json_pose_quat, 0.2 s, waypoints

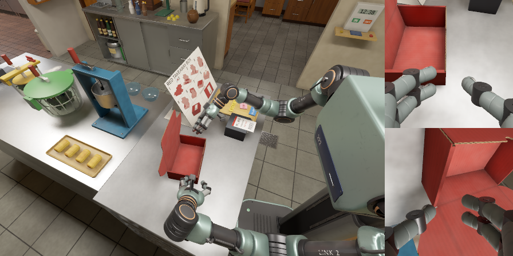R 554 -215 121, 55 51 -66, -28 86 43, 30, tips 0 -24 145, 12 23 146, -12 23 146. L 501 57 127, -4 -76 -64, -100 6 -1, 30, tips 0 24 145, 12 -23 146, -12 -23 147. Base. Camera 451 344 796, 14 -63 -76, -98 -20 -1
{"right": {"position": [0.554, -0.215, 0.121], "rotation": [0.321, -0.062, 0.908, 0.260], "gripper": 0.030, "thumb": [0.000, -0.024, 0.145], "index": [0.012, 0.023, 0.146], "middle": [-0.012, 0.023, 0.146]}, "left": {"position": [0.501, 0.057, 0.127], "rotation": [0.305, 0.621, -0.661, 0.292], "gripper": 0.030, "thumb": [0.000, 0.024, 0.145], "index": [0.012, -0.023, 0.146], "middle": [-0.012, -0.023, 0.147]}, "base": [0.000, 0.000, 0.000]}

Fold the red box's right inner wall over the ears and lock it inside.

{"right": {"position": [0.556, -0.216, 0.120]}, "left": {"position": [0.534, 0.023, 0.119], "rotation": [0.309, 0.629, -0.646, 0.302], "thumb": [0.000, 0.025, 0.145]}}
